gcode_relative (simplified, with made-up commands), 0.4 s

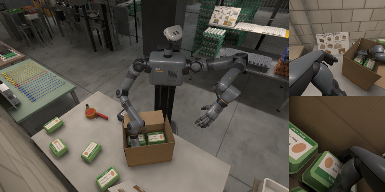R 600 -172 68, 5 1 -100, 97 25 5, 85, tips 16 -11 123, 28 91 125, 6 91 125, -16 90 121. L 478 227 410, -28 -47 -84, -94 32 13, 96, tips 17 13 122, 29 -105 124, 6 -107 125, -18 -107 121. Base. Camera 1117 -15 1154, -72 -12 -68, -14 99 -4

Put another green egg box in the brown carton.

T1 G91 G1 X-0.2 Y-0.5 Z-5.0 A0.0 B0.0 C0.0 S71.4
T1 M100 (thumb) 0.1 -24.7 -3.6
T1 M100 (index) -1.1 15.0 0.0
T1 M100 (middle) 1.0 10.9 1.3
T1 M100 (ring) 2.1 3.4 -0.2
